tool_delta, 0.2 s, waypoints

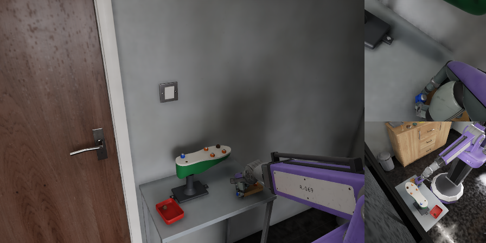R 244 736 845, 0 100 0, -11 0 99, 0, tips 15 34 121, 16 63 122, 7 34 82, -8 30 74, -17 31 66. Base. Camera 755, -1 41 91, 100 2 0

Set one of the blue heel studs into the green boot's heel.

R499499499500500498501t501511496i502489497m500498493r500498494l501500494 B500500500
